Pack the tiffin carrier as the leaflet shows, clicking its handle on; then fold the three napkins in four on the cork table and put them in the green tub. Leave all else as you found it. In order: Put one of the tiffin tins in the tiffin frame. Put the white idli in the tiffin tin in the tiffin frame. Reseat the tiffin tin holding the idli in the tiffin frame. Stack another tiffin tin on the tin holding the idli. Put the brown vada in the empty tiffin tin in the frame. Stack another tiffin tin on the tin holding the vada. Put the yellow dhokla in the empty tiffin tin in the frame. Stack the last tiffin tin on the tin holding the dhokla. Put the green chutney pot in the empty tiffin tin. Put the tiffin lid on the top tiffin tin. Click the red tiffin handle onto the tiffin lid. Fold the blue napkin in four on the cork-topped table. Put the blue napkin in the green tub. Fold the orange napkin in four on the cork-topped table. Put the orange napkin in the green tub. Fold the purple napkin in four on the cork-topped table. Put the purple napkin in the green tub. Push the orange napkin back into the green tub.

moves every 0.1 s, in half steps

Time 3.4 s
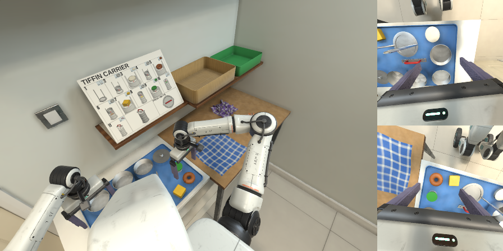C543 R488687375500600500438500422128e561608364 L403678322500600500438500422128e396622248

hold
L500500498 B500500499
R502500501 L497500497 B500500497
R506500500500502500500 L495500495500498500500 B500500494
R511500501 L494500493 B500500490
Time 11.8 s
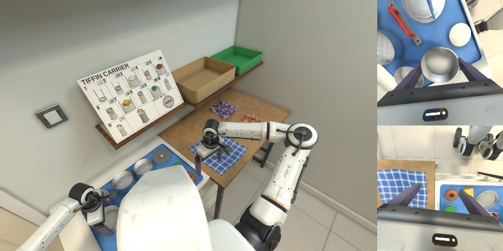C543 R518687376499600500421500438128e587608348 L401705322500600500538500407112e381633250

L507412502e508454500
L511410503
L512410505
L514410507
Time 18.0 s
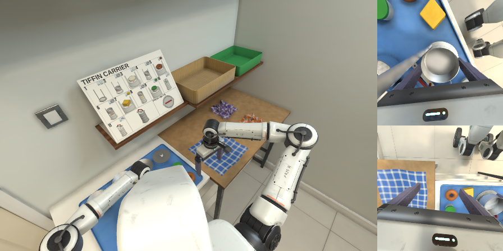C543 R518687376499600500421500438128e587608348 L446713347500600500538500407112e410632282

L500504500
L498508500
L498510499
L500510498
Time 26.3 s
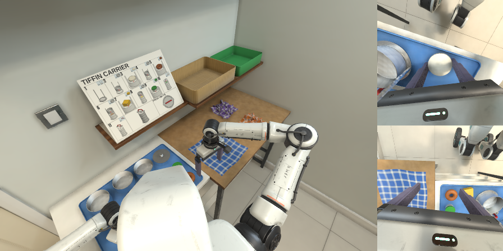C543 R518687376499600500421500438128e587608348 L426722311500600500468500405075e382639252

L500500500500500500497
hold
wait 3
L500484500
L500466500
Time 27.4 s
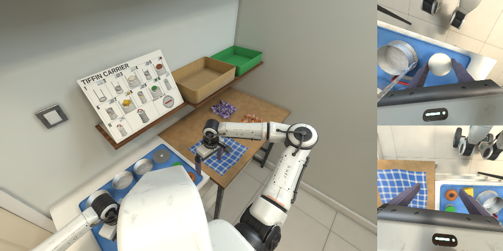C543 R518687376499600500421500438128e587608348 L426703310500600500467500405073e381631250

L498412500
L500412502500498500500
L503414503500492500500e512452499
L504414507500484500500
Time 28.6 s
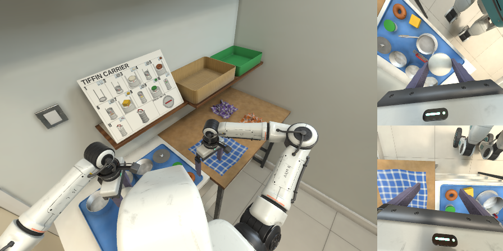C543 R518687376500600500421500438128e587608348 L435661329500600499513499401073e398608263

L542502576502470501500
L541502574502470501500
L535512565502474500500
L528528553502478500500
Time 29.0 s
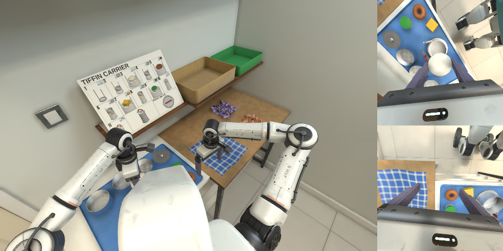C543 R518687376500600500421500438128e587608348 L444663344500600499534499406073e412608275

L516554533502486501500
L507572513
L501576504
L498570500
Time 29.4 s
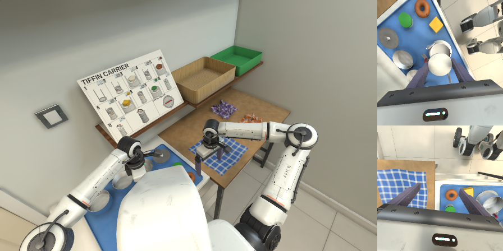C543 R518687376499600500421500438128e587608348 L446678347500600500538500407073e413614279

L500552500
L500532500
L500514500
hold
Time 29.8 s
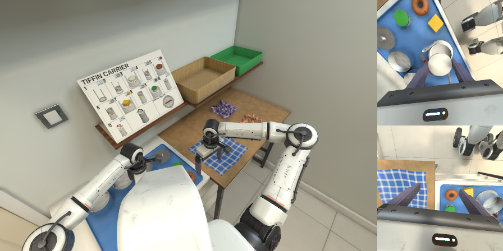C543 R518687376499600500421500438128e587608348 L446684347500600500538500407073e411618280

hold
L500508500
L500518500
L500530500
L500538500
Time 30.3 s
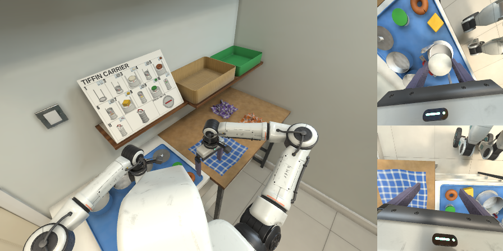C543 R518687376499600500421500438128e587608348 L446688347500600500538500407073e411620280

L500544500
L500546500
L500546500
L500546500
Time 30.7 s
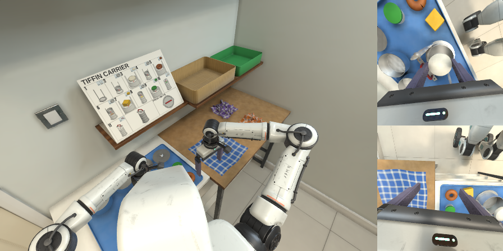C543 R518687376499600500421500438128e587608348 L446698347500600500538500407073e410625281

L500546500
L500548500
L500546500e501518506
L500546500e501516504
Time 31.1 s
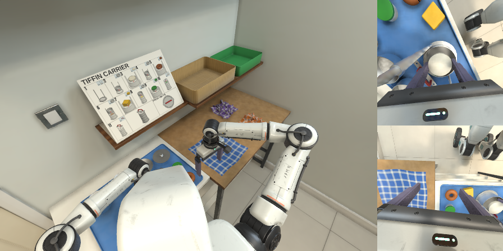C543 R518687376499600500421500438128e587608348 L446709347500600500538500407073e410630282

L500542500
L500538500
L500526500
L500516500
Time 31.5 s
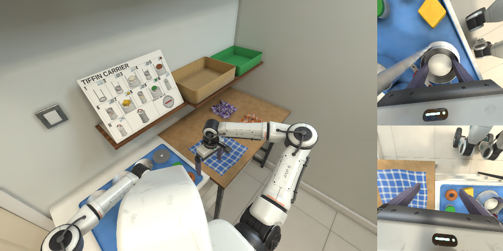C543 R518687376499600500421500438128e587608348 L446717347500600500538500407073e410634283

L500508500
hold
hold
L500504500
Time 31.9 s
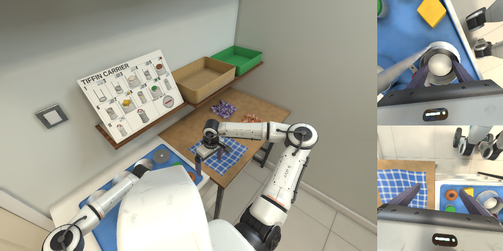C543 R518687376499600500421500438128e587608348 L446718347500600500538500407073e410634283

L500510500
hold
hold
L500502500500500500508
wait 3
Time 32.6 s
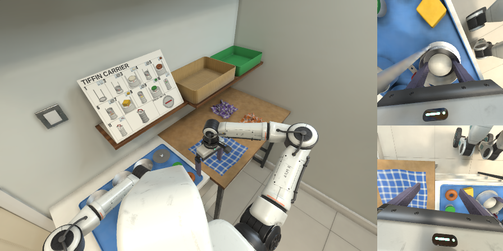C543 R518687376499600500421500438128e587608348 L446719347500600500538500407073e410635283

hold
hold
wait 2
L500484500
L500466500
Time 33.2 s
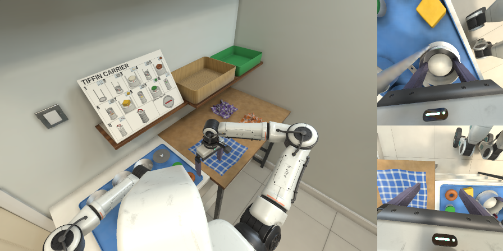C543 R518687376499600500421500438128e587608348 L446718347500600500538500407081e410634283

L499440502
L500422500
L500410500
L500408500500500498504
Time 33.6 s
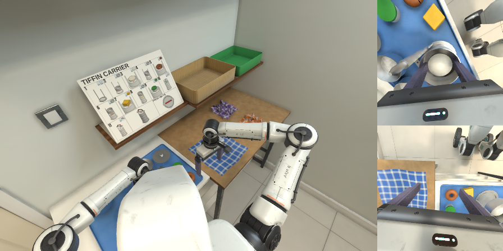C543 R518687376499600500421500438128e587608348 L446702347500600500538500407081e409626281

L500406500
L500406500500500500507
L500406500
L500408500498500500510
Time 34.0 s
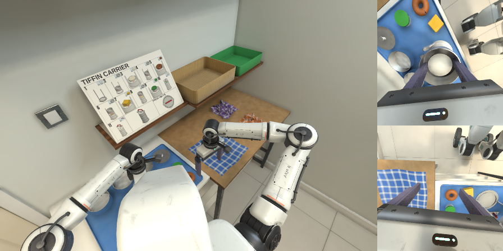C543 R518687376499600500421500438128e587608348 L445681347500600501538500408082e411617279

L493416496
L481428488500500500516
L457452476
L437474462500500500522e454482458
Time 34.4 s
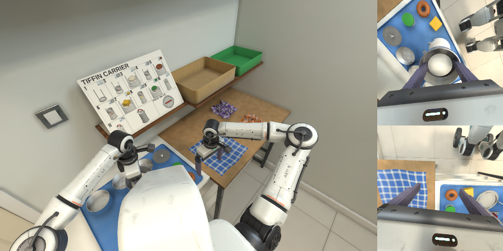C543 R518687376499600500421499438128e587608348 L441666344500600500538500407085e411610276

L425488455e446488450
L420492454500500500530
L419496456
L420502462498500500533
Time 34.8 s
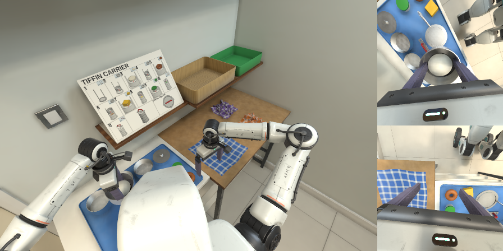C543 R518687376499600500421499438128e587608348 L423664334501600501538500407085e398609264

L421514483
L423526505500500500537
L422536519500500502500
L421540524500500502540
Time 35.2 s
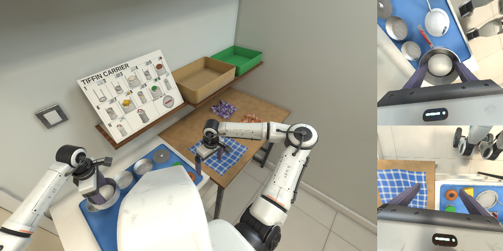C543 R518687376499600500421499438128e587608348 L406669334501600500538500407085e393614261

L420540528
L420542528500500500540
L426546527500500500540
L433548527500500502540
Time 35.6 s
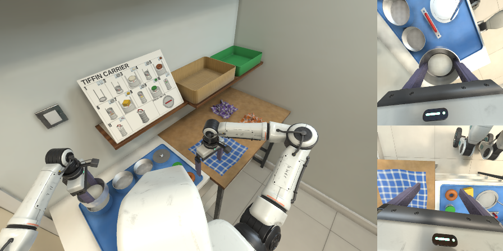C543 R518687376499600500421500438128e587608348 L388679340501600500538499407085e394621265

L445560526500500502540
L461572524500500502540
L472574521500500502540
L480566519500500502540
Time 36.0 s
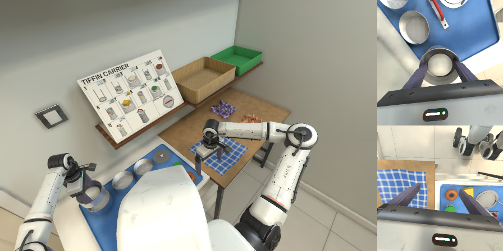C543 R518687376500600500421500438128e587608348 L379694345501600499538499407085e397630273

L487550514500500502540
L492532508500500502540
L495512505502500501540
L499502502502500500540
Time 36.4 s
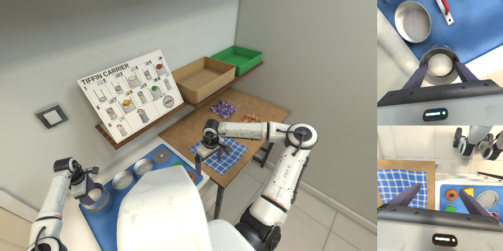C543 R518687376499600500421500438128e587608348 L377702347500600500538500407085e400635275

L500498500500500500540
L502500500500500500540
L500500500500500500540
L500498500500500500540
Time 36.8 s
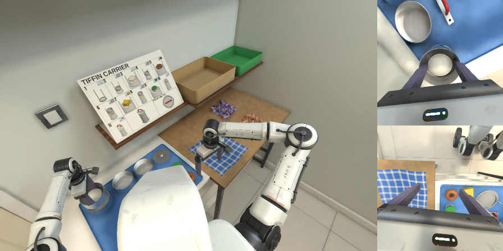C543 R518687376499600500421500438128e587608348 L376702347500600500538500407085e400635275

L502498500500500500540
L500498500500500500540
L498500500500500500540
L500500500500500500540
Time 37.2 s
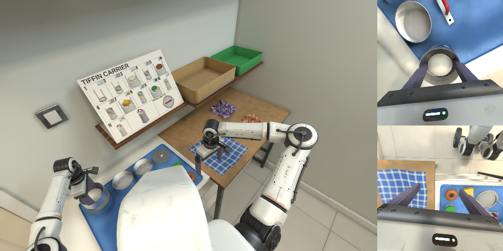C543 R518687376499600500421500438128e587608348 L376702347500600500538500407085e400635276

L502500500500500500540
L500498500500500500540
L500498500500500500540
L500500500500500500540
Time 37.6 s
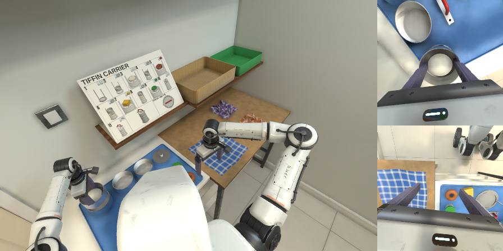C543 R518687376499600500421500438128e587608348 L377702347500600500538500407085e400635275

L500500498500500500540
L500498498500500500540
L500498500500500500540
L500498502500500500540
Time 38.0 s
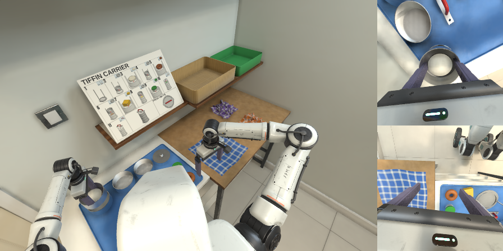C543 R518687376499600500421500438128e587608348 L376702347500600500538500407085e400635275

L500500500500500500540
L500500500500500500540
L500500500500500500540
L502500500500500500540
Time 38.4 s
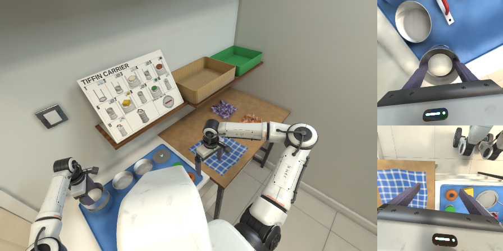C543 R518687376499600500421500438128e587608348 L376702347500600500538500407085e400635275

L500500500500500500540
L500498500500500500540
L500498500500500500540
L500498500500500500540
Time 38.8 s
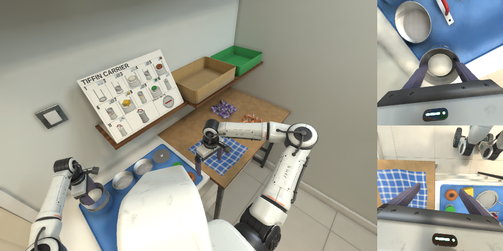C543 R518687376499600500421500438128e587608348 L376702347500600500538500407085e400635275

L500498500500500500540
L500500500500500500540
L500500500500500500540
L500500500500500500540
L500498500500500500540
L500498500500500500540
L500500500500500500540
L500500500500500500540
L500500500500500500540
L500498500500500500540
L500498500500500500540
L500498500500500500540
L500500500500500500540
L500500500500500500540
L502500500500500500540
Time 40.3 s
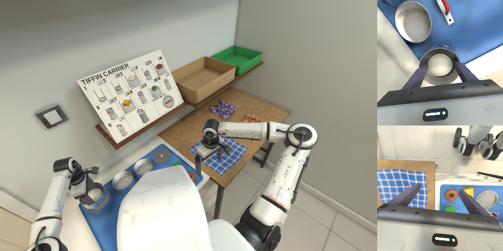C543 R518687376499600500421500438128e587608348 L376702347500600500538500407085e400635276

L502498500500500500540
L500498498500500500540
L500498498500500500540
L500500500500500500540
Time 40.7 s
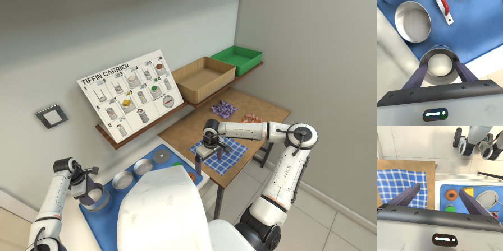C543 R518687376499600500421500438128e587608348 L377702347500600500538500407085e400635275

L500500500500500500540
L500500500500500500540
L500498500500500500540
L500498500500500500540
L500500500500500500540
L500500500500500500540
L500500500500500500540
L500498500500500500540
L500498500500500500540
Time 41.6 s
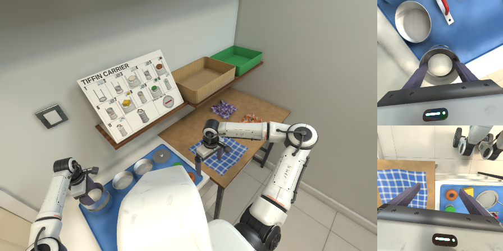C543 R518687376499600500421500438128e587608348 L376702347500600500538500407085e400635275

L500498500500500500540
L500500500500500500540
L500500500500500500540
L500500500500500500540
L500498500500500500540
L500498500500500500540
L500500500500500500540
L500500500500500500540
L500500500500500500540
L500498500500500500540
L500498500500500500540
L500498500500500500540
L500500500500500500540
L500500500500500500540
L500500500500500500540
L502498500500500500509
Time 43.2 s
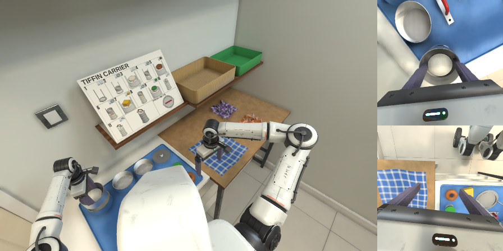C543 R518687376499600500421500438128e587608348 L376702347500600500538500407085e400635276

L501490498
L503476495
L509454494
L512434491
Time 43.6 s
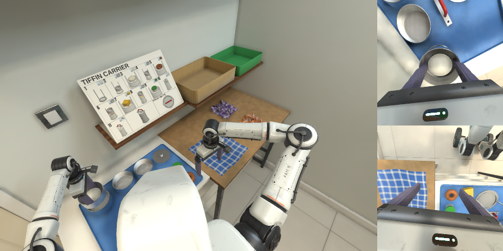C543 R518687376500600500421500438128e587608348 L377697346500600500538500407085e399632274

L517424485
L522424482
L536430481500500500500
L548436476e486456468
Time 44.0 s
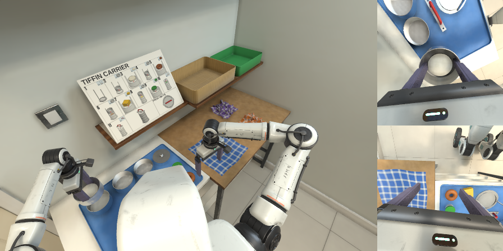C543 R518687376499600500421500438128e587608348 L383680342500600500538500407085e396623269

L557440473e490454467
L561444472
L561446472
L561444472
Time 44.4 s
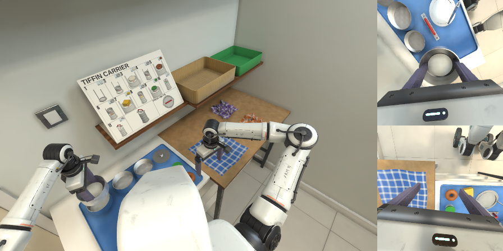C543 R518687376499600500421499438128e587608348 L396668336500600500538500407085e394614262

L562448476
L566456484
L569468497
L575482512
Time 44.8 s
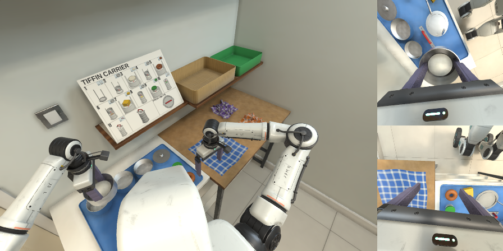C543 R518687376500600500421500438128e587608348 L410658333500600500538500407085e396608261

L579490526
L579496534
L579500536
L579500534
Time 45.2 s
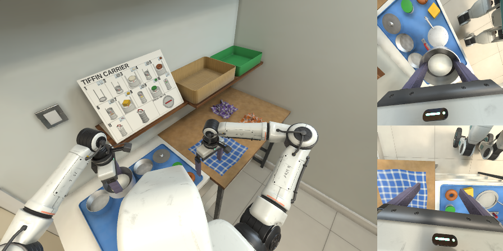C543 R518687376500600500421500438128e587608348 L428657339500600500538500407085e406607270

L576500533
L569500530
L553500524
L535500516
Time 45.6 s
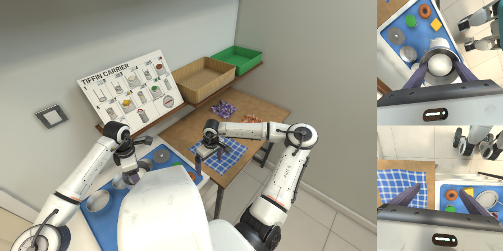C543 R518687376500600500421500438128e587608348 L443657346500600500538500407085e417607278

L518498508
L507498502
hold
hold
hold
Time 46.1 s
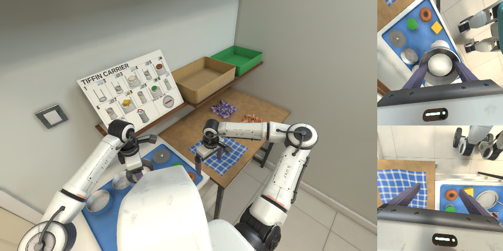C543 R518687376499600500421500438128e587608348 L446657347500600500538500407085e419607279

L500500500
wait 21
L500508500
L500516500
L500528500
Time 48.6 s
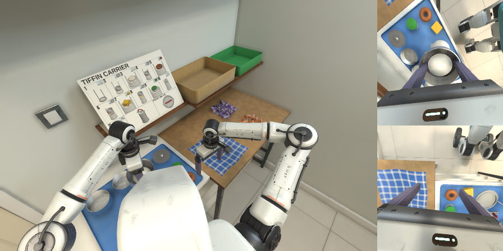C543 R518687376499600500421500438128e587608348 L446659347500600500538500407085e418608279

L500538500
L500544500
L500546500e487512499
L500546500
